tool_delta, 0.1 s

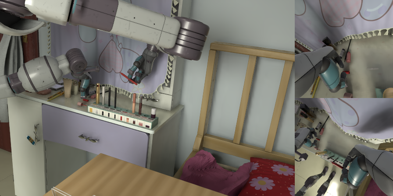R -52 372 1298, -58 57 -58, 20 79 58, 0, tips 24 45 133, 28 69 136, 9 55 79. L -284 530 1466, 0 100 0, 3 0 -100, 8, tips 24 -38 133, 26 -78 135, 9 -54 93. Base. Camera 551, 3 33 94, 100 -8 0

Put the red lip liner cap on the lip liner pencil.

R500500500500500500500t501508497i502492496m500500500 L500501501500500500499t500500500i500501500m500500501 B500500500
